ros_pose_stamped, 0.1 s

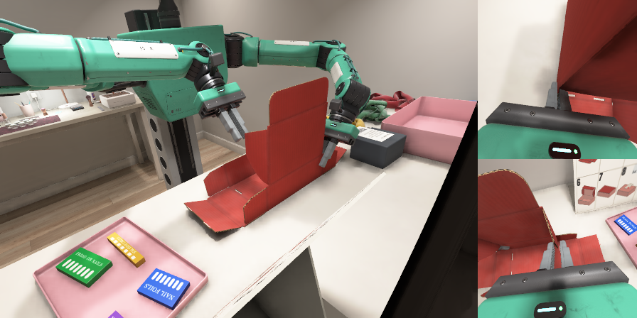R 534 -127 973, 67 0 -74, -3 -100 -2, 13. L 611 99 830, -4 -60 -80, -100 4 1, 3. Base. Camera 940 -462 1184, -69 55 -46, 66 75 -9
right_pose: {position: {x: 0.5339, y: -0.1273, z: 0.9726}, orientation: {x: -0.932, y: 0.016, z: -0.362, w: 0.004}}
right_gripper: {position: 0.0127}
left_pose: {position: {x: 0.6114, y: 0.0990, z: 0.8301}, orientation: {x: 0.659, y: -0.682, z: 0.215, w: 0.233}}
left_gripper: {position: 0.0026}
base: {forward: 0.0000, left: 0.0000, turn_left: 0.000}

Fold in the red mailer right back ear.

right_pose: {position: {x: 0.5272, y: -0.1794, z: 0.9558}, orientation: {x: -0.965, y: 0.005, z: -0.256, w: 0.059}}
right_gripper: {position: 0.0126}
left_pose: {position: {x: 0.6119, y: 0.0989, z: 0.8279}, orientation: {x: 0.658, y: -0.683, z: 0.217, w: 0.231}}
left_gripper: {position: 0.0001}
base: {forward: 0.0000, left: 0.0001, turn_left: 0.000}
